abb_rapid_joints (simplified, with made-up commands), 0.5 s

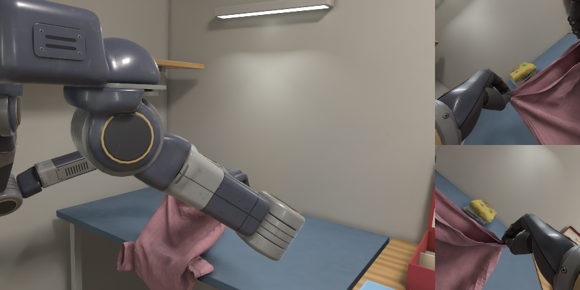R joints 22 58 -83 85 -2 -55 69, 641 -3 162, 50 9 -86, 85 16 50, 0, tips 12 51 120, 21 51 124, 4 58 127, -13 49 121, -27 50 109. L joints 61 41 -72 94 28 -39 14, 625 238 162, 50 -8 -86, -85 14 -51, 0, tips 17 -51 119, 17 -59 125, 4 -54 123, -12 -53 122, -27 -54 110. Torso joints 580. Base. Camera -217 -616 484, 78 61 -16, 62 -78 4
T_ROB_R: MoveAbsJ [21.6,57.7,-83.0,84.6,-2.4,-54.9,68.7], v10, fine, tool0;
T_ROB_R: g_MoveTo 0.0;
T_ROB_R: Set_thumb [12.2,51.1,119.8];
T_ROB_R: Set_index [20.5,50.8,124.0];
T_ROB_R: Set_middle [3.9,57.9,126.9];
T_ROB_R: Set_ring [-12.7,48.6,121.5];
T_ROB_R: Set_little [-27.3,50.3,109.2];
T_ROB_L: MoveAbsJ [60.6,41.5,-71.8,94.3,27.5,-38.8,13.7], v10, fine, tool0;
T_ROB_L: g_MoveTo 0.0;
T_ROB_L: Set_thumb [16.6,-50.6,119.2];
T_ROB_L: Set_index [17.0,-58.8,124.9];
T_ROB_L: Set_middle [4.1,-54.0,123.2];
T_ROB_L: Set_ring [-12.2,-53.0,121.9];
T_ROB_L: Set_little [-27.2,-54.1,109.5];
Set_torso [580.1];
Set_base [0.0,0.0,0.0];

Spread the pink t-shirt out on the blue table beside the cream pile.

T_ROB_R: MoveAbsJ [17.2,57.9,-81.5,72.3,-1.7,-46.1,68.5], v100, fine, tool0;
T_ROB_R: Set_thumb [19.0,72.1,107.2];
T_ROB_R: Set_index [19.5,36.8,116.7];
T_ROB_R: Set_middle [4.2,44.6,119.9];
T_ROB_R: Set_ring [-12.7,48.5,121.5];
T_ROB_R: Set_little [-27.2,50.3,109.2];
T_ROB_L: MoveAbsJ [53.7,44.3,-70.1,82.5,29.7,-33.2,13.0], v100, fine, tool0;
T_ROB_L: Set_thumb [18.9,-69.5,108.4];
T_ROB_L: Set_index [19.4,-39.4,116.8];
T_ROB_L: Set_middle [4.3,-49.0,120.7];
T_ROB_L: Set_ring [-12.2,-53.7,121.9];
T_ROB_L: Set_little [-27.1,-54.1,109.5];
Set_base [0.1,0.0,0.0];
